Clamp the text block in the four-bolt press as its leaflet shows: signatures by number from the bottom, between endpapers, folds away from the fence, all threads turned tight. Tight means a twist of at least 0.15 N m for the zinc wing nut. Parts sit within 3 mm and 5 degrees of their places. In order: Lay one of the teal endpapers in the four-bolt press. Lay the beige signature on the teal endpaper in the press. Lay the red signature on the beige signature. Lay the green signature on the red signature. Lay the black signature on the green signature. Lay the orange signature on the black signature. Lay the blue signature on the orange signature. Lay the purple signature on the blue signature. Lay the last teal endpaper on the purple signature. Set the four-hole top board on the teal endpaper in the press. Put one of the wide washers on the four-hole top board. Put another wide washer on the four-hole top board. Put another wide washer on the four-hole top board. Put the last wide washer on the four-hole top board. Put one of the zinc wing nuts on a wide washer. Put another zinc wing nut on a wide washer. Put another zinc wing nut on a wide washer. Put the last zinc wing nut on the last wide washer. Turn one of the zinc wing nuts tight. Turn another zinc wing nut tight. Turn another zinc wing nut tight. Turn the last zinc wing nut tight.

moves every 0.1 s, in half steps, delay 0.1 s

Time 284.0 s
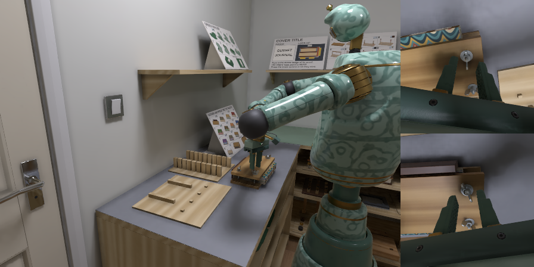C515 R571605555500600500533500594030e625526598 L560606497499600501420500440030e540540428

hold
R502512500500502500500 L502510500
R502524500 L502522500500502500500
R502526500500502502500 L502526500
R500520500500502502500 L500522500500502500500
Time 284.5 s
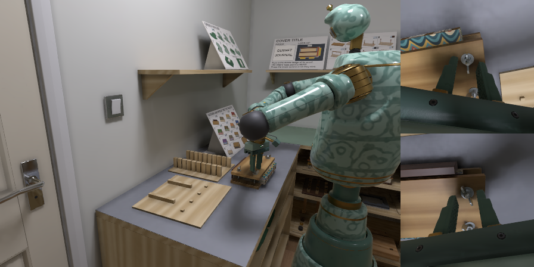C515 R571609555500600500534500594030e625528597 L560610497500600501420500440030e540542428

R502514500500504500500 L500514500500504500500
R500508498500504500478 L500508498500504500478
R500504498 L500504498
R500502500500510500500 L500502500500510502500
R500502500498550500500 L502500500500550502500
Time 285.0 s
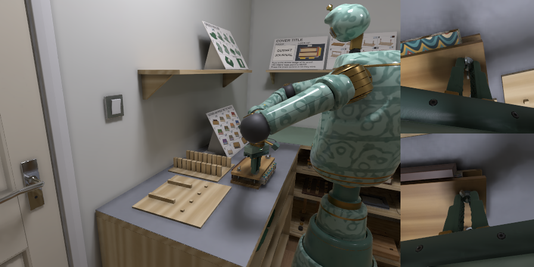C515 R571611555500600500539500592011e625530597 L560612497499600501417500444012e541543428

R500502500498594500495 L502500500500594502500
R502502500498616502500 L502500500500614502495
R502502500500618502500 L502500500500618502500
R502502500500618500500 L502500500498620504500
R502502500498620500500 L502500500498618504500
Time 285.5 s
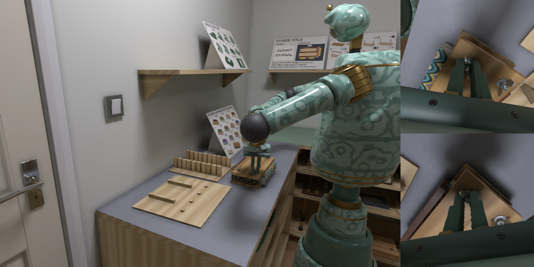C515 R571611555499600500595501530011e628536597 L560612497500600502404499528011e541543428

R502502500498622500500 L502500500500618504500
R502502500498612500500e511524495 L502500500500618502500
R502502500498572500500 L502500500500620502500
L502500500500620504500
R504502500500506500500 L504500500500618504500
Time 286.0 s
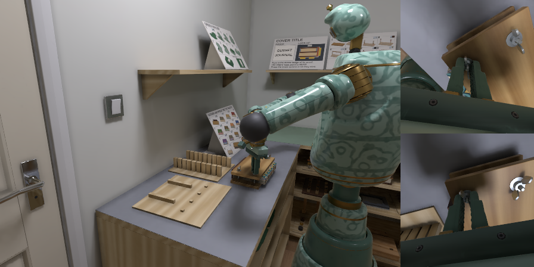C515 R571611555500600499585500447011e630542596 L560612497500600501482499598011e541543428

L504500498498618504500
L504500498498620502500
L502500498498614502500
L502500498500586502500
L502500498500556502500
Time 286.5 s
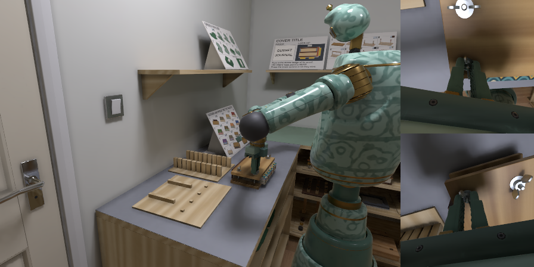C515 R571611555499600499584500446011e630542596 L560612497499600501580500560011e540542429

L502500498500528500500
hold
hold
hold
R502498500500500500500
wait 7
R502500500500502498535 L502498498498502500535
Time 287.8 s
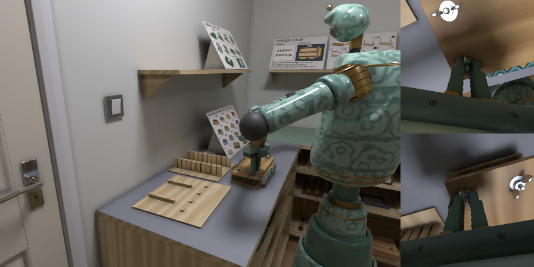C515 R571611555499600499584500446011e631542596 L560612497499600502587500550011e540542428

R504502500502496498500 L504498496498496500500
R504502500502454498500 L504498496498454498500
R502500498500408500500 L500498500500408498500
R500498500500386500500 L498500500500384498500
R500498500500380498500 L500500500500380498500
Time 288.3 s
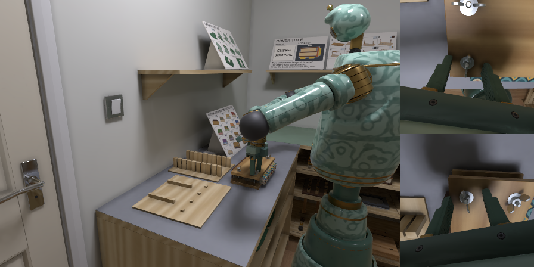C515 R572611555500600500600500498046e629538597 L560612497500600501548500588046e540542429

R500498498500380498500 L500500500500380498500
R500498498500382498500 L500498500502382498500
R500500500500382500500 L502498500502382498500
R500500500500380500500 L502500498500382498500
R502498500500382498500 L500500500500382498500
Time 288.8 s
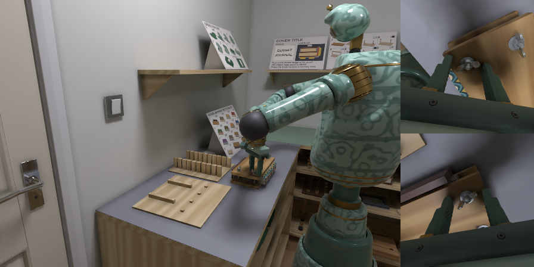C515 R572612555500600500546500589046e625530597 L560612497500600501443499582046e540542429

R500498500500382498500 L500500500500380498500
R500498500500382500500 L500498500500380498500
R500498498500380500500 L500498498500382498500
R502498498500380498500 L502500500500382498500
R500498500500382498500 L502500500502380498500
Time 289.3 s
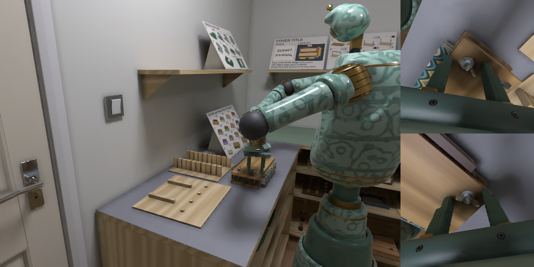C515 R572611555500600500450500587046e622524596 L560612497499600500400499497046e540542429

R500500500500382498500 L500500500502380498500
R500500500500392498462 L500500498500392498462
R500500500500446500500 L502500498500446498500
R502500500498512500500 L502500500500512500500
R502500498498568500500 L502500500500568502500
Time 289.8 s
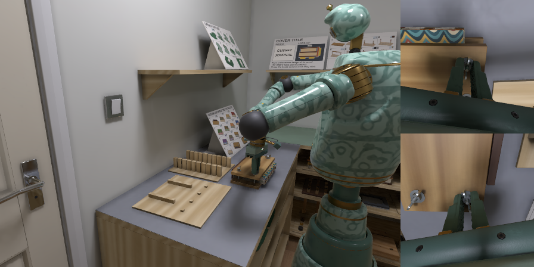C515 R571611555500600500404500527012e620519595 L560612497499600501431500427012e540542429

R502500500500602500500 L502500500500598502500
R502500500500616500500 L502500500500594500500
R504500500500620500490 L502500500500578500490e502506498
R504500500500620502500 L502500500500568502500
R504500498500616502500 L502500500500562502500
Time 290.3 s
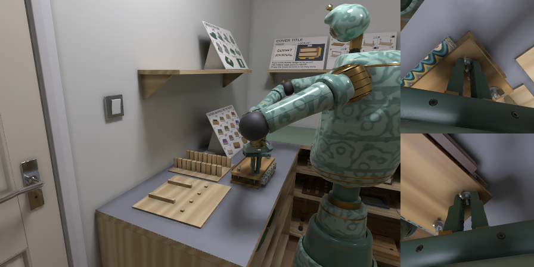C515 R571611555500600500477500597011e623525596 L560612497500600501400500500011e540542429

R504500498500588500500 L502500500500548502500
R504500498500556500500 L502500500500532500500
R504500498500544500500 L504500500500524500500
R504500498500540500500 L504500500500522500500
R504500498500540500500 L504500500500522500500
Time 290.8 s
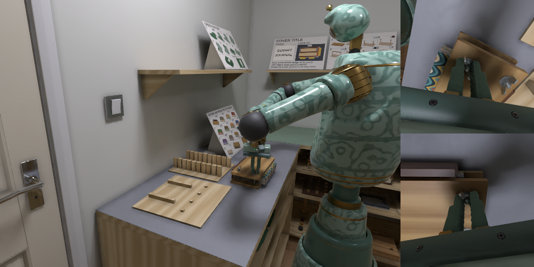C515 R571611555500600501534499594011e624529597 L560612497499600501405499531011e540542429

R504500498500538500500 L504500500500522500500
R504500498500532500500 L504500500500522500500
R504500498500526500500 L504500500500522500500
R504500498500522500500 L504500500500522500500
R504500498500522500500 L504500500500522500500
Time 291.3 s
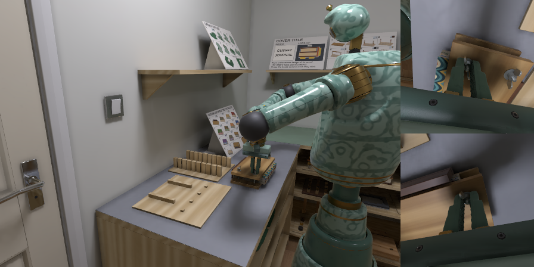C515 R571611555501600501557499582011e625531597 L560612497500600501412499548011e540542429

R504500498500522502500 L504500500500522502500
R504500498500522502500 L504500500500522502500
R504500498498522500500 L504500500500522500500
R502500498498522500500 L504500500500522500500
R502500498500522500500 L504500500500522500500
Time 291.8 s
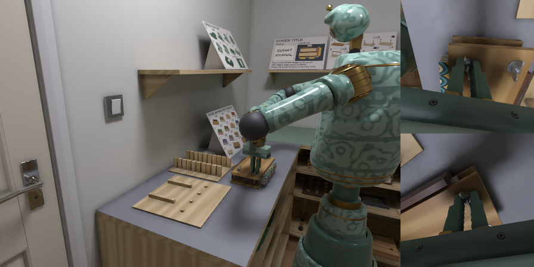C515 R571611555500600500574500568011e626533597 L560612497499600501425499566011e540542429

R502500498500522500500 L504500500500522500500
R502500498500522500500 L504500500500522500500
R502500498500524500500 L504500500500524500500
R502500498500540500500 L504500500498540500500
R502500498500554500500 L504500500498554500500
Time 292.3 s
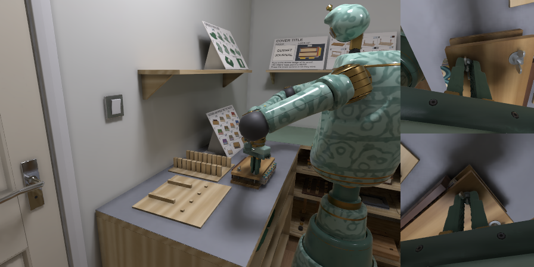C515 R571611555500600500586499551011e627534597 L560612497499600501439499579011e540542429

R502500498500546500500 L504500500500546500500
R502500498500530500500 L504500500500530500500
R502500498500524502500 L504500498500524500500
R502500498500522502500 L504500498500522500500
R502500498500522500500 L506500499500522500500
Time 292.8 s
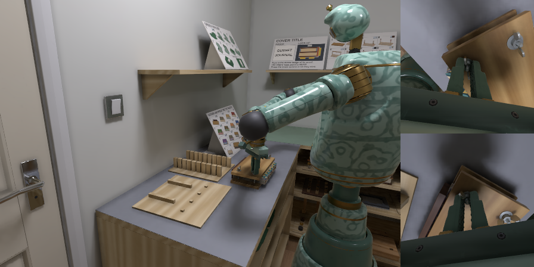C515 R571611555500600500598500518011e628537597 L560612497500600501470499596011e540542429

R502500498500522500500 L506500499500522500500
R502500498500522500500 L506500499500520500500
R502500498500522500500 L506500499500518500500
R502500498500522500500 L504500498500518500500
R502500498500522500500 L504500498500516500500
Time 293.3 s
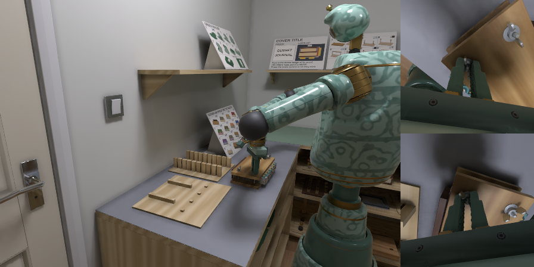C515 R571611555501600500600499500011e628538596 L560612497499600501486499599011e540542429

R502500498500522502500 L504500498500516500500
R502500498500522502500 L506500499500516500500
R502500498500522500500 L506500499500516500500
R502500498500524500500 L504500498500516500500
R502500498500524500500 L504500498500516500500
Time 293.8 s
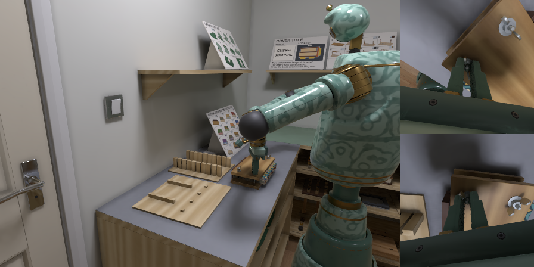C515 R571611555501600500598500481011e629540596 L560612497499600501500499600011e540542429

R502500498500522500500 L504500498500516500500
R502500498500522502500 L504500498498516500500
R502500498500522502500 L504500498498516500500
R502500498500520500500 L504500498500516500500
R502500498500518500500 L504500498500516500500
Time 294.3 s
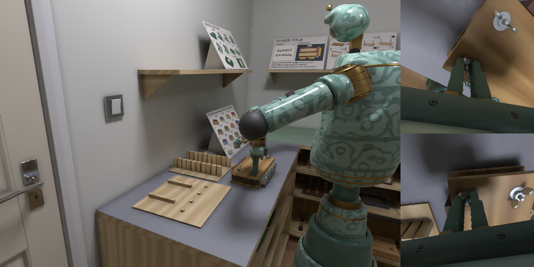C515 R571611555500600500592500460011e630541596 L560612497499600501515499599011e540542429

R502500498500516500500 L504500498500516500500
R502500498500516500500 L504500498500516500500
R502500498500516500500 L504500498500516500500
R502500498500514500500 L504500498500516500500
R502498500500500500500 L502498500500500500500
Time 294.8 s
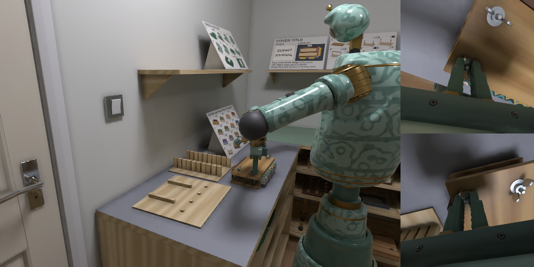C515 R571611555501600500586500448011e630543596 L560612497500600501528499596012e540542429

hold
hold
hold
hold
R500498498500500502535 L502498498500518500500
R500496498500494502500 L504498498502538502500
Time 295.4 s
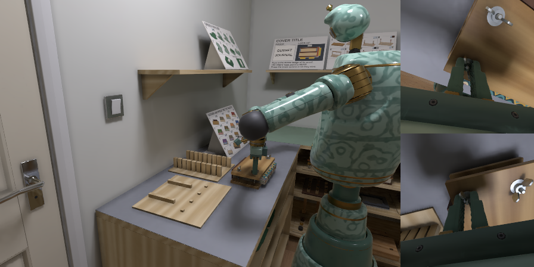C515 R571611555501600500587500450011e630542596 L560612497500600501527499596012e540542429

R502498500500500500500 L502498500500500500500
R502500500 L500498500500486500494
hold
hold
hold
hold
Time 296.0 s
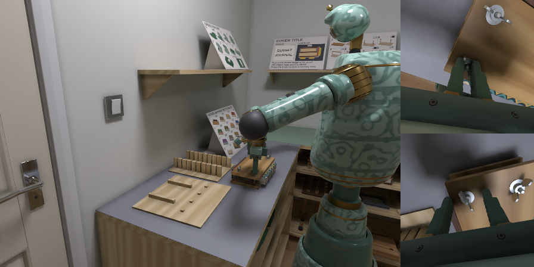C515 R572611555500600500586500450046e630542596 L560612497500600500528500596012e540542429

R498498500500502500500
R498498500500496500500
R498498498500454500500 L500498500500502500500
R500498498500408500500
R500498500500388500500
R500498500500384500500
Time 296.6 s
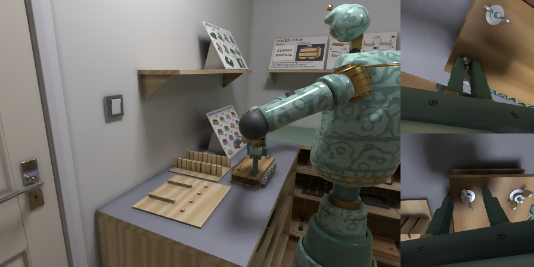C515 R571611555500600500600500491046e628538596 L560612497500600500528500596012e540542429

R500500500500382500500
R500500500500382498500
R500498500500382498500
R500498498500384500500
R500498500500384500500
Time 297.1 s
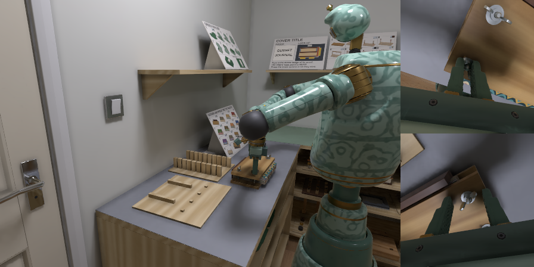C515 R571611555500600500554500584046e625530597 L560612497500600500528500596012e540542429

R500498500502382500500
R500500500502382500500
R502500498500382498500
R502498500500382498500
R500498500500382500500
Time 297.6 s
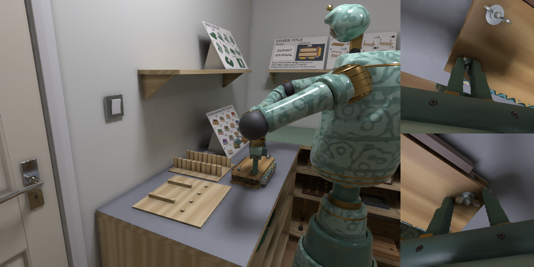C515 R571611555500600500449500586046e622523596 L560612497500600500528500596012e540542429

R500500500500384500500
R500498500500394498462
R500498500500448498500
R500500500500508500500
R500502500500546502500
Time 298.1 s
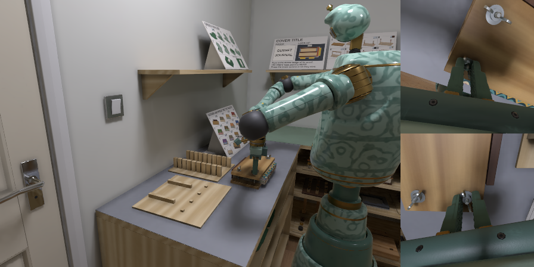C515 R571611555500600500404500527012e620520595 L560612497500600500528500596012e540542429

R500502500500560502500
R500502500500564500500
R500502500500564500490
R500502500500560500500
R500502500500552500500
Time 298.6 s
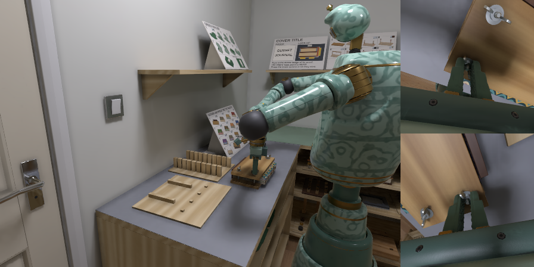C515 R571611555500600500431500572011e622523596 L560612497500600500528500596012e540542429

R500502500500536500500
R502502500500524500500
R502502500500518500500
R502502500500518500500
R502502500500518500500
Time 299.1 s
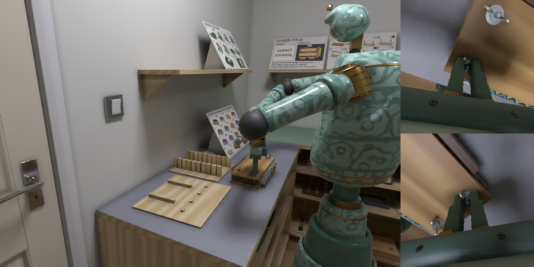C515 R571611555500600500450500587011e622524596 L560612497500600500528500596012e540542429

R502502500500520500500
R502502500500530500500
R502502500500540500500
R500500500500492500500 L500500500500500500500
R500500500500478500494
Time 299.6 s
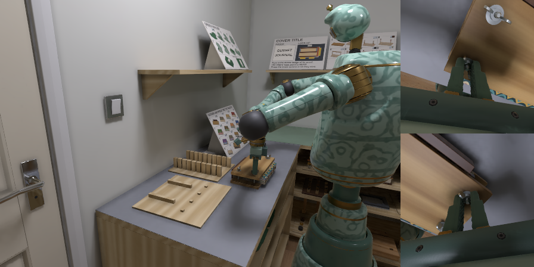C515 R571611555500600500469500595013e623525596 L560612497500600500528500596012e540542429

hold
R500500500500504500495
hold
R498500500500504500500
R498500500500508500500
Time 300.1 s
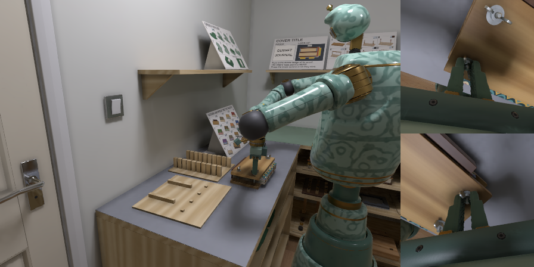C515 R571611555500600500459500591011e622525596 L560612497500600500528500596012e540542429

R498500500500512500500
R498500500500516502500
R500500500500496500500 L500500500500500500500
hold
hold
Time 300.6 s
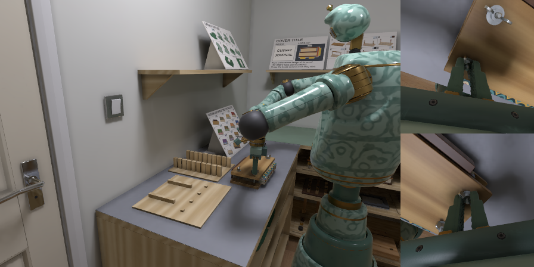C515 R571611555501600500461500592011e622525596 L560612497500600500527500596012e540542429

hold
hold
R500500500500500500519 L500500500500500500519
hold
hold
hold
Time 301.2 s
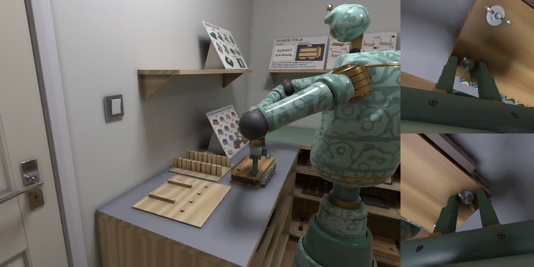C515 R571611555501600500460500592030e622525596 L560612497500600500527500596031e540542430

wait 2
R502486500 L500486498
R504460498 L502462498
R516446500 L506442497
R536446502 L515436492
R552452503 L523436488
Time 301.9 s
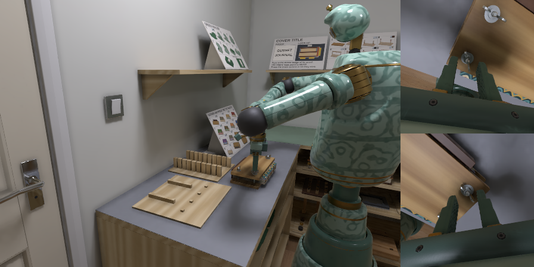C515 R573604555501600500460500592030e624520598 L560605497500600500527500596031e538538429

R562452505 L528434485
R566452505 L530432481
R566452505 L532430481
R566454503 L526446485
R566454503 L513474493
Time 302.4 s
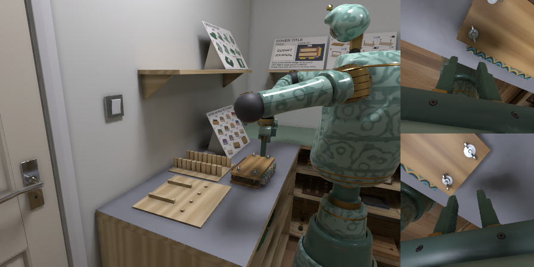C515 R588591557500600500460500592030e635511607 L567587493499600501527499596031e535526428

R552464503
R526482503 L500500500
hold
R500500498500500500500
hold
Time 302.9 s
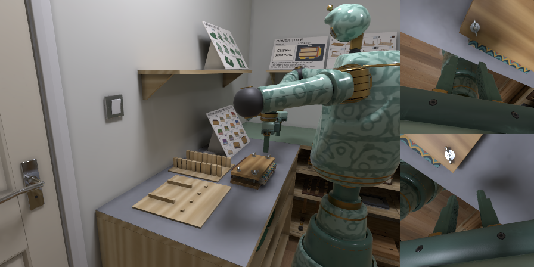C515 R598584558501600500460500592030e642507611 L568584492500600500527500596031e535524428

hold
hold
hold
hold
hold
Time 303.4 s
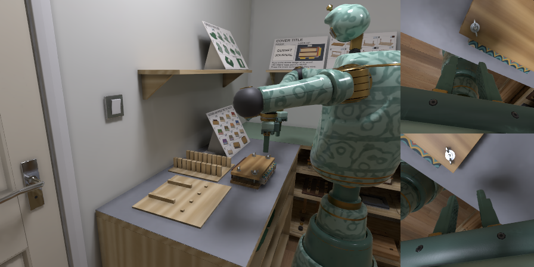C515 R598584558500600500460500592030e643507611 L568584492500600500527500596031e535524428

hold
hold
hold
hold
hold
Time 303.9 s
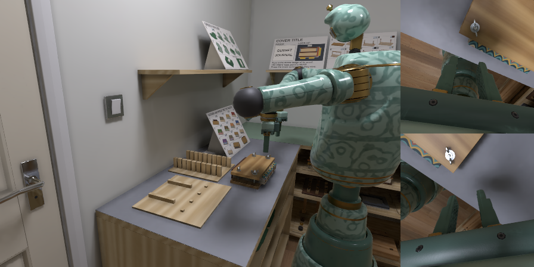C515 R598584558500600500460500592030e642507611 L568584492500600500527500596031e535524428

done
